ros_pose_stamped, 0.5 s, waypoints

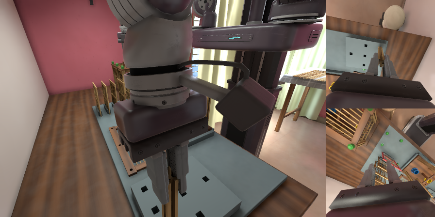R 371 -411 1047, 0 0 -100, -71 70 0, 34. L 577 315 957, 0 12 -99, 100 1 0, 17. Base. Camera 650 434 1137, -45 -79 -43, -86 51 -3
right_pose: {position: {x: 0.3705, y: -0.4106, z: 1.0466}, orientation: {x: -0.386, y: 0.923, z: 0.000, w: 0.001}}
right_gripper: {position: 0.0342}
left_pose: {position: {x: 0.5771, y: 0.3152, z: 0.9567}, orientation: {x: -0.704, y: -0.708, z: -0.043, w: 0.043}}
left_gripper: {position: 0.0175}
base: {forward: 0.0000, left: 0.0000, turn_left: 0.000}

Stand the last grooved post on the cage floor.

right_pose: {position: {x: 0.3703, y: -0.4108, z: 1.0466}, orientation: {x: -0.386, y: 0.923, z: 0.001, w: 0.001}}
left_pose: {position: {x: 0.5765, y: 0.3134, z: 0.9887}, orientation: {x: -0.704, y: -0.708, z: -0.043, w: 0.044}}
left_gripper: {position: 0.0005}
base: {forward: 0.0000, left: 0.0001, turn_left: 0.000}
